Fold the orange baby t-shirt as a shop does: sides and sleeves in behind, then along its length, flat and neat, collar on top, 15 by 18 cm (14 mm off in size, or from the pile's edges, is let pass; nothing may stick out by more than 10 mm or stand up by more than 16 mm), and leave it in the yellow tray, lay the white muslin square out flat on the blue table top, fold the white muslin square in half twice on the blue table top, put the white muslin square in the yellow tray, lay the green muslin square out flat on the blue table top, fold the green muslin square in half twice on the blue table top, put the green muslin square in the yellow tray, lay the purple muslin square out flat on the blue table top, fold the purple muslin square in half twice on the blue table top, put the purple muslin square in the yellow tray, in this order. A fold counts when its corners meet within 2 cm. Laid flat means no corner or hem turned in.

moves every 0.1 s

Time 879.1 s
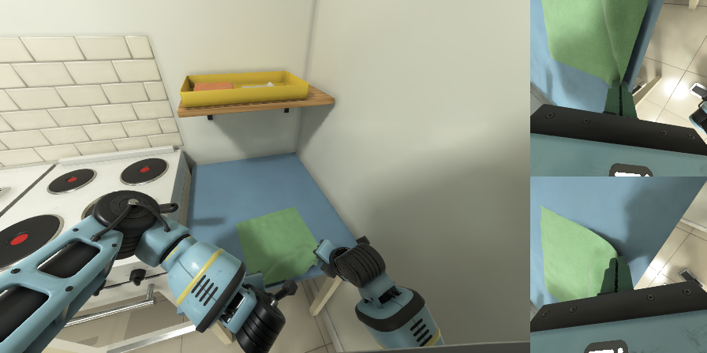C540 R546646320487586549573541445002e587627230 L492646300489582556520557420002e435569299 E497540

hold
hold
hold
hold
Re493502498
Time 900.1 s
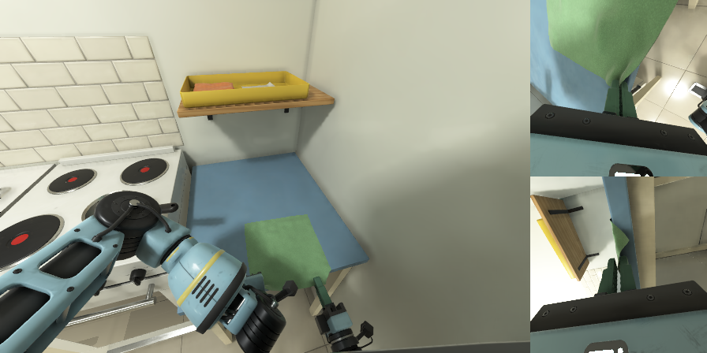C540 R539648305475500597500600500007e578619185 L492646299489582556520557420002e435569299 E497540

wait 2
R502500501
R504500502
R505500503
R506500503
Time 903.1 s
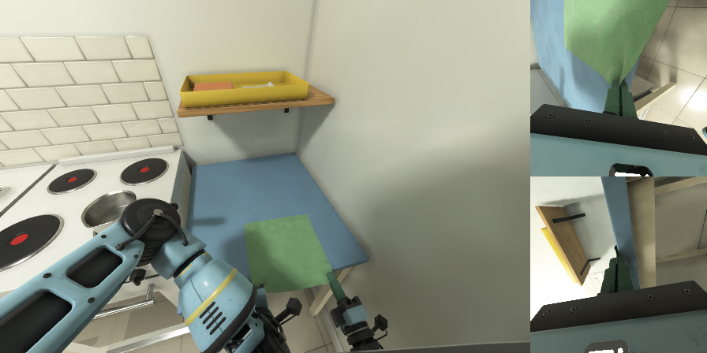C540 R551648309475500597500600500002e587618188 L492647297486571569518571431002e444573298 E497540

L500501497504500501500
L501501497503500501500
L501501498502500501500
hold
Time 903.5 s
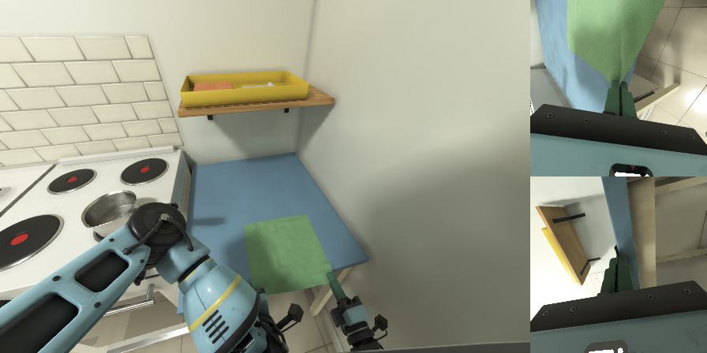C540 R551648309475500597500600500002e587618188 L493647296485567572516574435002e446575297 E497540

hold
hold
R500500500500500500510 L500501500500500500510
R500500500500500500511 L500502499500500500512
L500503498
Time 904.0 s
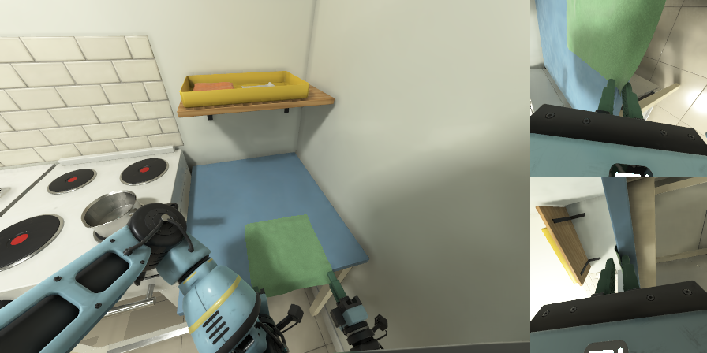C540 R551648309475500597500600500013e587618188 L493647296485567572516574435014e447575297 E497540

R500500500500500500506 L501503497500500500508
R500500499 L501503497
R500500499500500500503 L501502497499500500505
R500500499 L501501497
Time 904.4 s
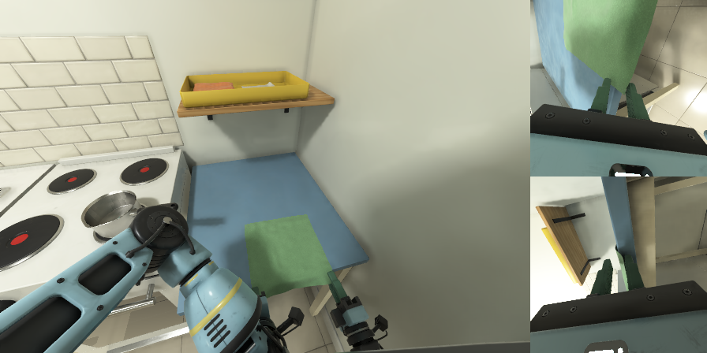C540 R551648309475500597500600500022e587618188 L493649294485568572516573434027e447577296 E497540

R501500498 L501501496499500500500
R502500494 L501500495499500499500
R502500489 L502499493498500499500
R503499484499500500500 L502499492
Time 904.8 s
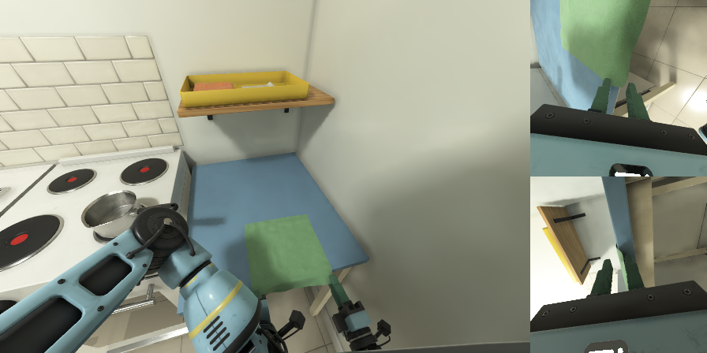C540 R551648305475500597500600500022e588617186 L494649292486569571517572433027e447577296 E497540

R504499481498500500503 L502498492498500500503
R504499483498500499500 L502497494497500500500
R502497488498500499500 L502496496497500499500
R500493493495500499500 L502491498496500499500
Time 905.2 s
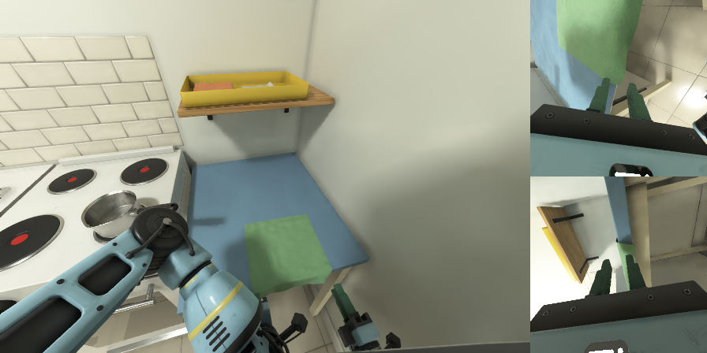C540 R553648299475504597501600497025e589612180 L494648290486572568517570430030e447577296 E497540

R498487498492500498500 L501485499495500499500
R497482501489500497500 L501480501494500498500e491483506
R497479502487500497500 L501479502494500498497
R496481504485500497500 L501482504494500499500
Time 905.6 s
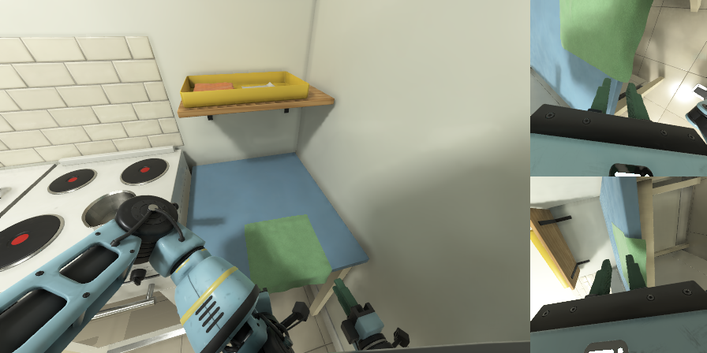C540 R551640299476522595505598479025e582611174 L495639290488578561519562424027e444572298 E497540

R495486507484500496500e464508500 L501488507494500499500
R493488515483500496500e462518516 L501491514495500499500
R491490522482500495500e461526533 L500493520496500499500
R490491529481500495500e463531550 L499494526496500499500
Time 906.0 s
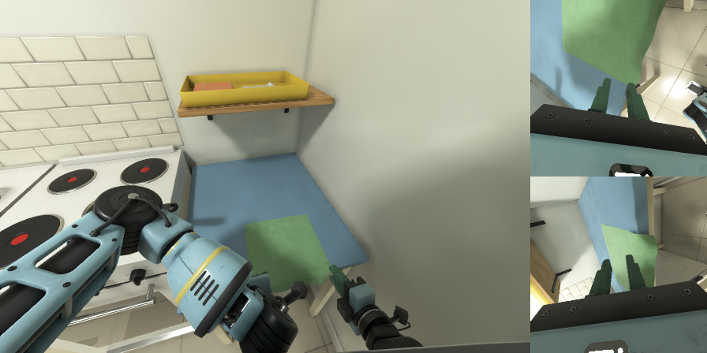C540 R548634306478546586512589455025e566617180 L495635296489583555520556420027e438566300 E497540

R489492532480500496497e470531564 L499495529496500498497
R488495533481500496500e488527573 L498497531496500498500
R489497532482500495500e497521574 L498498530496500499500
R490500530483500496500e495513569 L498499530496500499500
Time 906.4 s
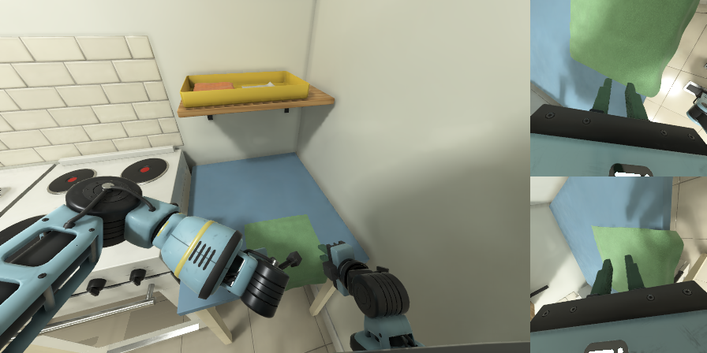C540 R544632320482569571517573434022e558629209 L495633309491586550521551416024e431561301 E497540

R490501528485500497500 L498500528496500499500
R491503526486499497500 L497502527496500498500
R492504525487499497500 L496504527496500498500
R492506525488499498500 L496505527496500499500
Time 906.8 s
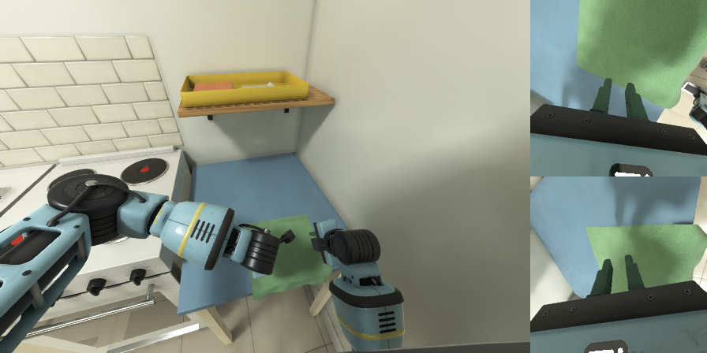C540 R540634332485582555520557420022e554629233 L493635321492589545522545413024e426560300 E497540

R492507525490499499500 L496506527496500499497
R493507523491500499500 L497507527496500498500e496499500
R493507522491500499500 L497507526497500498500
R493508521492499499500 L496507524497501499500
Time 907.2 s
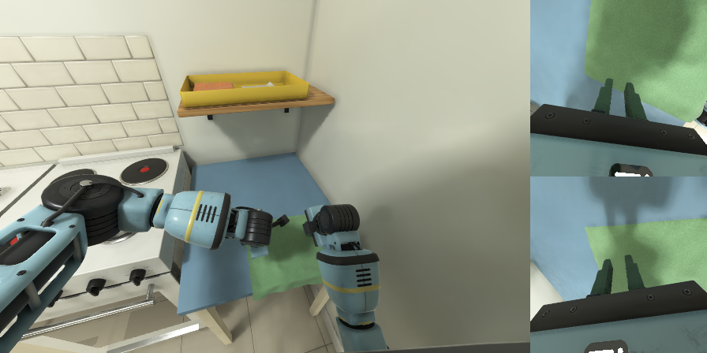C540 R537636340486589544521546414022e551626249 L492637331494591540523540411021e424560300 E497540

R494508520493499499500 L496507522497501499500
R494508518494499499500 L496507521497500499500
R495508517495500500500 L497507520498500499500
R496508515495500500500 L498507517498500499500
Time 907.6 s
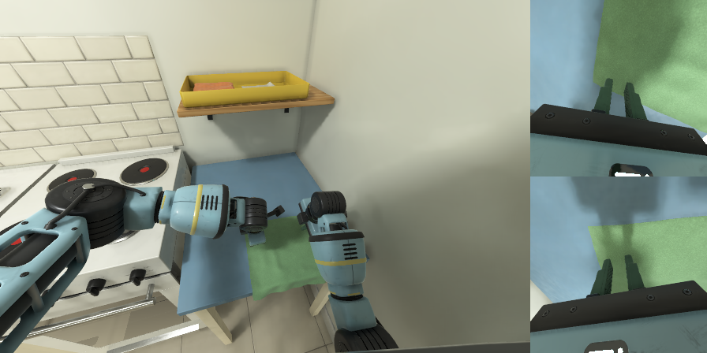C540 R535640349487592536523538410022e550622259 L491640340496593536523536409021e424562300 E497540

R496506512496499500500 L498506514498500499500
R498503507 L499503508
hold
L500499500
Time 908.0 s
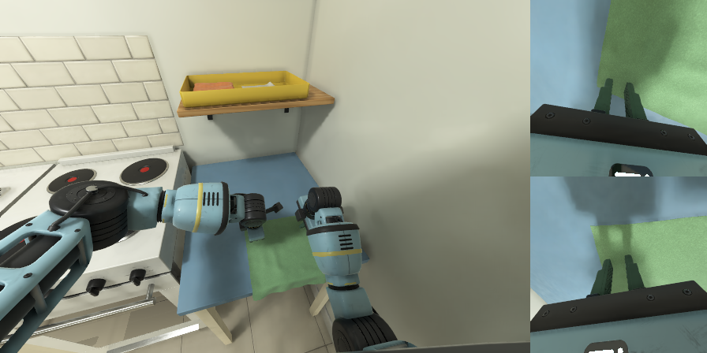C540 R534642352486594532523534409022e549619263 L490642344497594534523534409021e425563300 E497540

R500500500
hold
R500502500 L500502500
R500504500 L500505500
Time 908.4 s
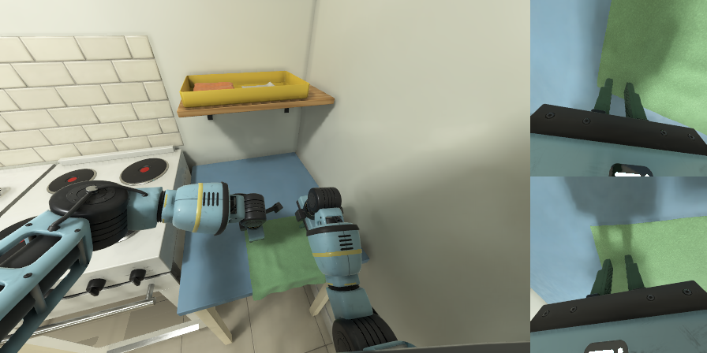C540 R534642352486594532523535409022e549620263 L490642344497594534523534409021e425563300 E497540

R500507500 L500507500
R500508500 L500508500
R500509500 L500508500
R500509500 L500508500
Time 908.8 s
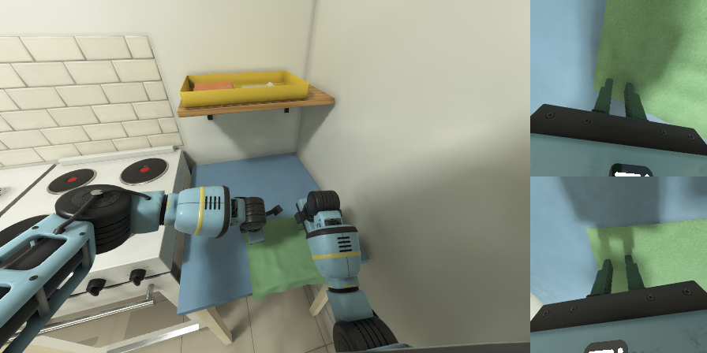C540 R534646352486594532523535409022e550620262 L490645344496594534523534409021e426565299 E497540

R500507500 L500507500e503500500
R500505499 L500505500
R500504499 L500503500
hold
hold
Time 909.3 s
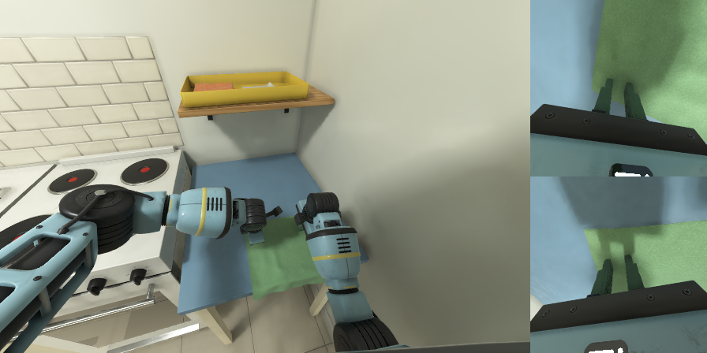C540 R534647353486594533523535409021e550620262 L490647345496594534523534409020e427565300 E497540

R499504502499500500500 L499503501
R497504504 L497503503
R496504506499500500500 L496503505
R494504507499500500500 L494503507499500500500
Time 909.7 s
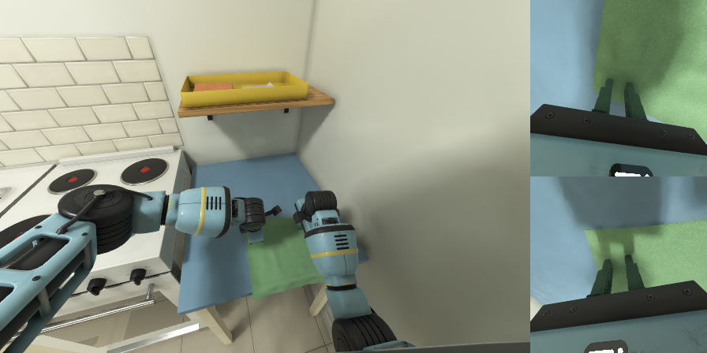C540 R533647354487594532523534409022e549620264 L489647346497594534523534409021e426565300 E497540

R493504509499500500500 L493503508
R492504510 L492503508
R492504511499500500500 L492503508499500500500
R491504511 L492503509
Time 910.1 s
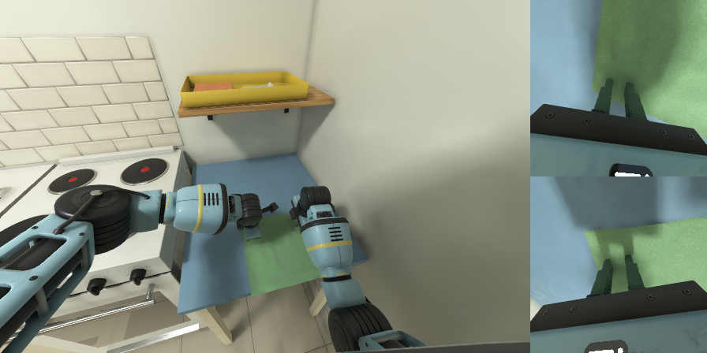C540 R530647358488595530523532408022e548617268 L487647349497595532523532408021e425565300 E497540

R491504510 L492503509
R492504509499500501500 L492503508500500500500
R493504509 L493503507499500499500
R493504509499500500500 L494503507
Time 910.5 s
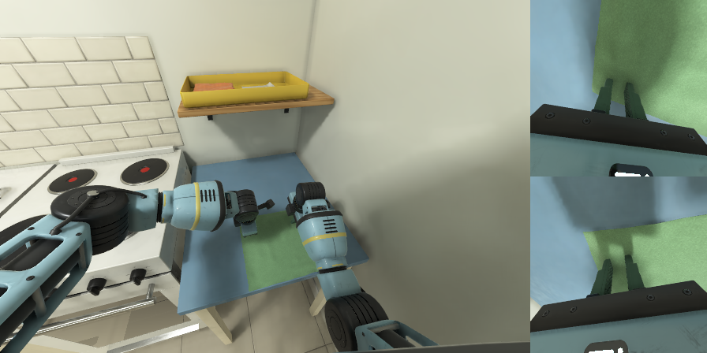C540 R527647362487595529523531408022e546614271 L484647351498595531523531408021e424565299 E497540

R494504507 L494503506
R496504506 L495503505
hold
hold
hold
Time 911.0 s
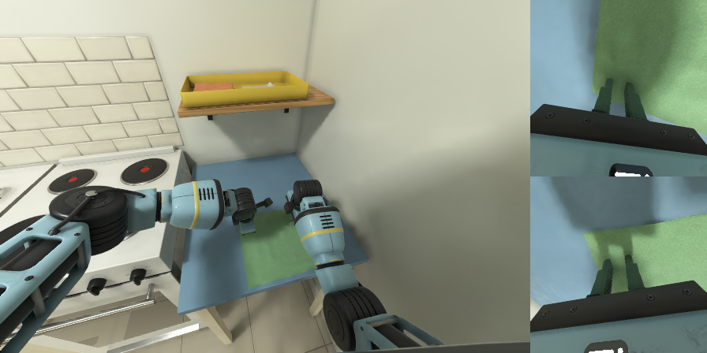C540 R526647363488595529523531408022e546612274 L483647353498595531523531408021e423565299 E497540

R499498500 L498498501
R499492499501500501500 L499492500501500501500
R499486498 L500486499
R500485496502500501500 L501485496502500500500
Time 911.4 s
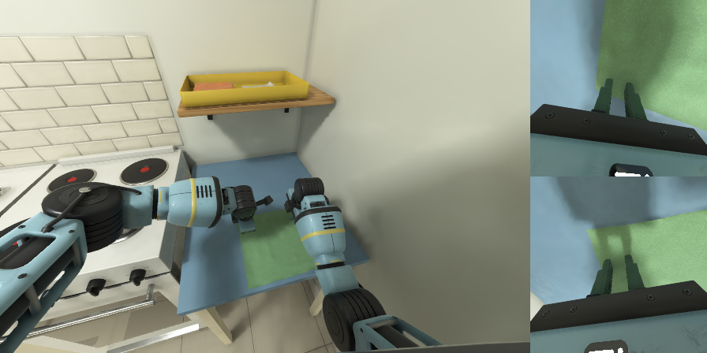C540 R526643362487595530523532408022e545613273 L483643352497595532523532408021e422563299 E497540

R502488493502500501500 L501488492502500501500
R504491490503500501503e505508490 L502491489502500501504
R507491486504500501500 L503491485503500501500
R509492481505499502505 L503492480504500502508e496491500
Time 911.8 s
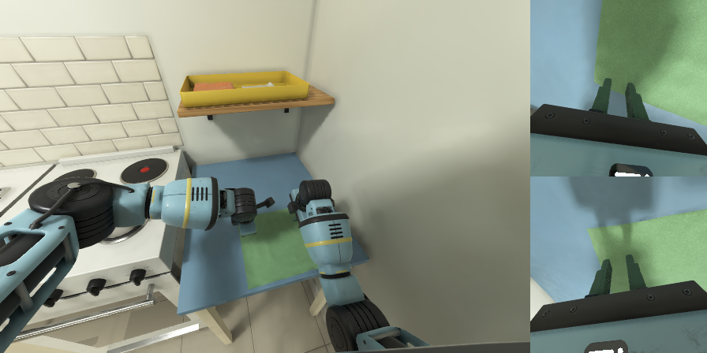C540 R528638357485593535523537410030e547616268 L484638346496593537523537410029e420561299 E497540

R511492476506499503500 L503492474505500502500e497492501
R513492473506500503506 L504492470505499502506e497494500
R514494470507500503500 L504494466505499502500e499498500
R514494469508499503506 L505494466506500502506e502499501
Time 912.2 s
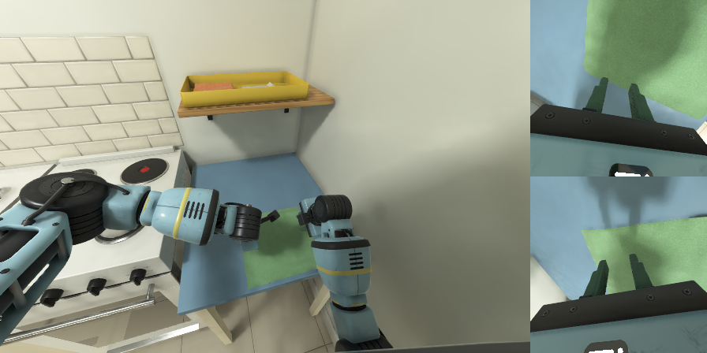C540 R534635345481588544521548415041e549623255 L485635334493589544522545413041e419558299 E497540

R514499469507499503500 L505498466506500502500e505502501
R513499471506500503506 L505498468506500502505
R512500473506500502500 L505500470507500502500
R511504473506500502506 L504504471506500502505
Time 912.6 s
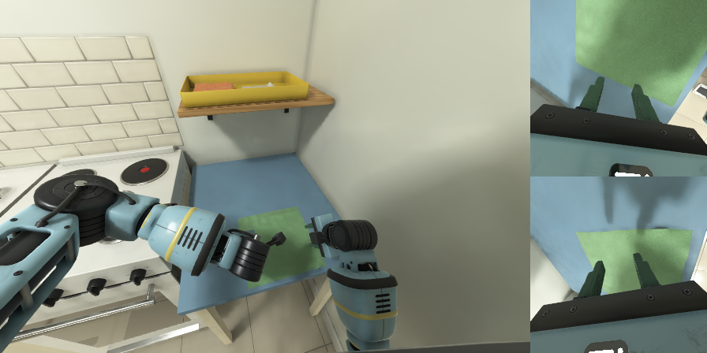C540 R539635334478583552520556420048e553628239 L487635322491585552521553418046e421559300 E497540

R511505474506500502500 L504504473506500502500
R511506475506500502506 L505505474506500502505
R511508476505500501500 L504507474506500502500e519512501
R509509477505499502505 L504508476506500502504e520512500
